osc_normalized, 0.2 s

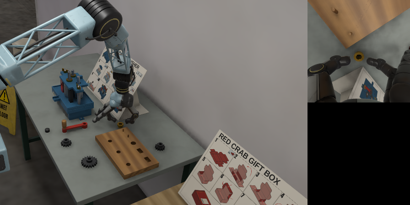R 754 284 32, 0 0 -100, -81 59 0, 42, tips 0 -34 158, 30 125 157, 0 32 161, -30 125 157. Base. Camera 86 -879 973, 51 69 -52, 83 -54 10

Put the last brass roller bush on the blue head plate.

[-0.016, 0.000, -0.076, 0.000, 0.000, 0.000, 0.52, 0.000, 0.018, 0.000, 0.000, 0.000, 0.000, 0.000, -0.019, -0.006, 0.000, -0.006, 0.006, 0.000, 0.000, 0.000]
